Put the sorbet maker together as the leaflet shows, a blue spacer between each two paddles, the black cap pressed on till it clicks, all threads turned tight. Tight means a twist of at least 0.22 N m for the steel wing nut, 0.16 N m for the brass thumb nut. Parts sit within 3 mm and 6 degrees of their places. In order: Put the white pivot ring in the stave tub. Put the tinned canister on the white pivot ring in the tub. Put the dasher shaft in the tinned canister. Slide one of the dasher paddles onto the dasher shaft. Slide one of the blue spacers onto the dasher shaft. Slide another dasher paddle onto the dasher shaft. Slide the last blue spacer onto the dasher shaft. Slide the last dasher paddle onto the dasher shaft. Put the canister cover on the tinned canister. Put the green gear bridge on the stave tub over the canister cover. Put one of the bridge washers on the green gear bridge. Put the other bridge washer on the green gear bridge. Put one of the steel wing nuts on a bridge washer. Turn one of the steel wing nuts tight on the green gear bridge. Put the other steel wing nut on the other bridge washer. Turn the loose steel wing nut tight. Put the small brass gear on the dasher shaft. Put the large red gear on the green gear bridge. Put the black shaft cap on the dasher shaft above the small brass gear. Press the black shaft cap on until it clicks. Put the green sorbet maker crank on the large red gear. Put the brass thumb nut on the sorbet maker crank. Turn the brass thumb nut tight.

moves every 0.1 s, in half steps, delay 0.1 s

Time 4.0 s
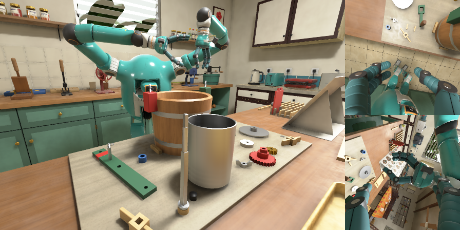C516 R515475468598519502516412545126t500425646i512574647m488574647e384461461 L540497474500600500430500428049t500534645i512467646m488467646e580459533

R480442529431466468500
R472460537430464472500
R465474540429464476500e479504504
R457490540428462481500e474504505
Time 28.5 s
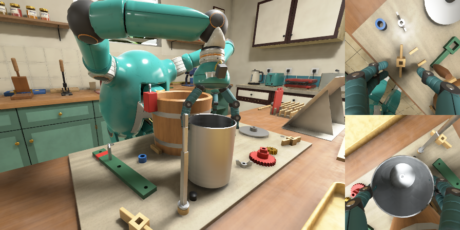C516 R526532345502598479400500491111t500436646i512564647m488565647e450473360 L554551454500600500493500400060t500539645i512462646m488462647e583468518

R500394502
R502390502
R502394502
R502396502
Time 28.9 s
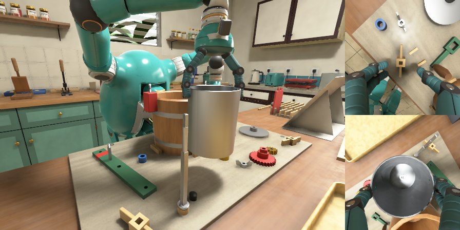C516 R526510345502598479400500491111t500435646i512564647m488564647e451465364 L554551454500600500493500400060t500539645i512462646m488462647e583468518

R499396504
R494400517e513454535
R489410534
R480432559
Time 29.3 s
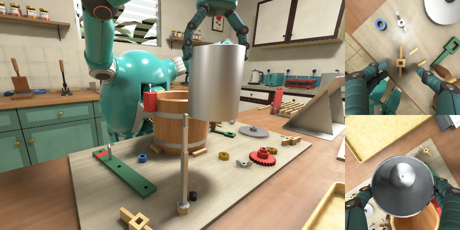C516 R526489347502598480400500491111t500435646i512564647m488564647e455456370 L554551454500600500493500400060t500539645i512462646m488462647e583468518

R472458580
R468476589
R468484596
R468488596 L500500500
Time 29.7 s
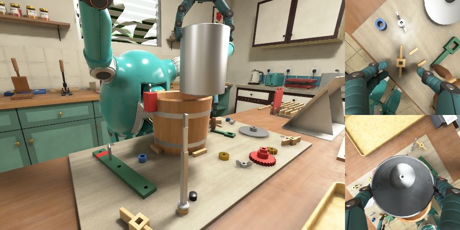C516 R521479362502598479400500491111t500435646i512564647m488564647e450450373 L554551454500600500493500400060t500539645i512462646m488462647e583468518

R468490596500500502500
R466492595e483476513
R470502590e485478513
R478530569
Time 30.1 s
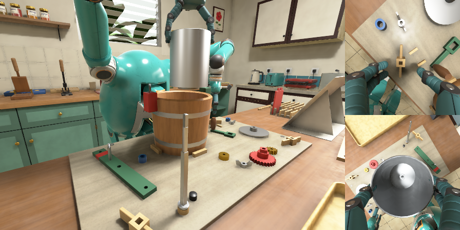C516 R514477383502598478400500491111t500435646i512564647m488564647e446446375 L554551454500600500493500400060t500539645i512462646m488462647e583468518

R485564544
R492582521
R497588505
R500588502
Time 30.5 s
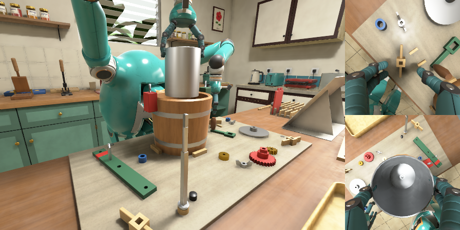C516 R511489394502598478400500491111t500435646i512564647m488564647e444447373 L554551454500600500493500400060t500539645i512462646m488462647e583468517

R500588500e502526482
R500582500
R498576502
R498564502
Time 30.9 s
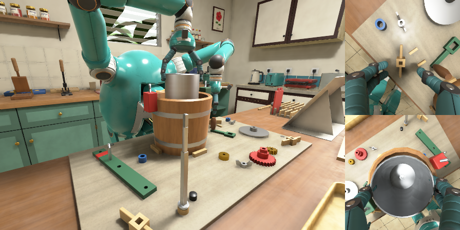C516 R511509394502598479400500491111t500435646i512564647m488564647e445453368 L554551454500600500493500400060t500539645i512462646m488462647e583468518

R500550500
R500526500
hold
hold
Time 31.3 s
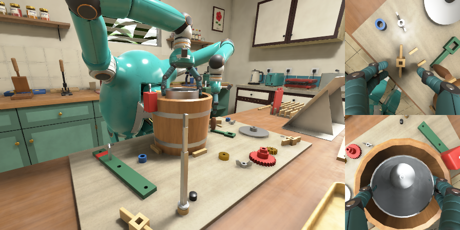C516 R511520394502598479400500491111t500435646i512564647m488564647e447458366 L554551453500600500493500400060t500539645i512462646m488462647e583468518

hold
hold
hold
R501500506
R502502513
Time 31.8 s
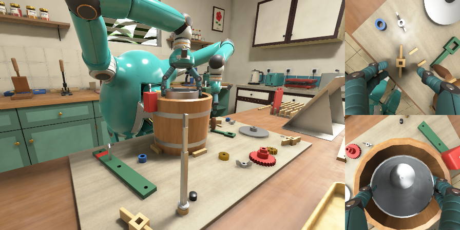C516 R511520394502598479400500491111t500435646i512564647m488564647e447458366 L554551454500600500493500400060t500539645i512462646m488462647e583468518

R501504515498500502500
R500504512
R500502508
R501500504
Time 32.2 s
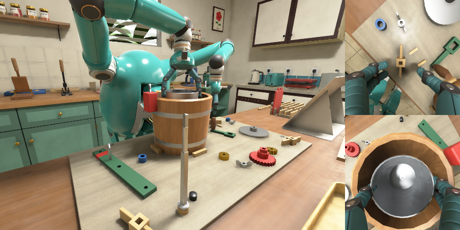C516 R511522397501598478400499491111t500435646i512564647m488564647e449458367 L554551454500600500493500400060t500539645i512462646m488462647e583468518

R500502502
R500506502
R500508502
R500508502
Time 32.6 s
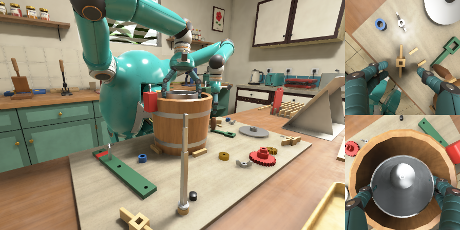C516 R511523397501598478400499491111t500435646i512564647m488564647e450459367 L554551454500600500493500400060t500539645i512462646m488462647e583468518

R498508500
R498508500
hold
hold
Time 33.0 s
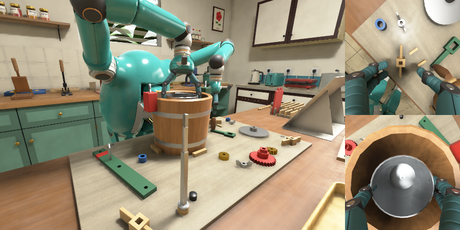C516 R511526397501598478400499491111t500435646i512564647m488564647e450460366 L554551454500600500493500400060t500539645i512462646m488462647e583468518

hold
R500500502
R500502500
R500502500
